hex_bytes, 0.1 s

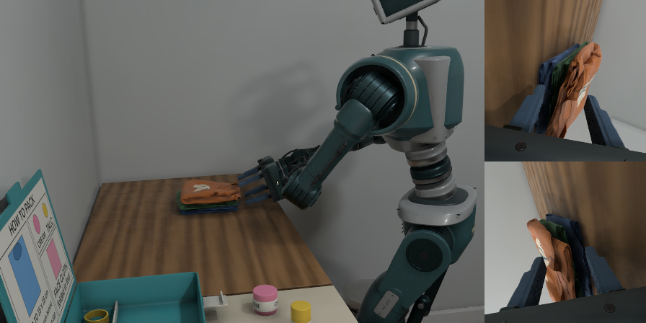R -10 533 1791, -93 35 -14, 35 94 4, 51. L -6 523 1680, -94 34 6, -34 -94 3, 51. Base. Camera 579, -1 24 97, 100 3 0

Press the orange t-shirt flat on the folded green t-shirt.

8037F781E80080080089A80480E815800800800895800800800
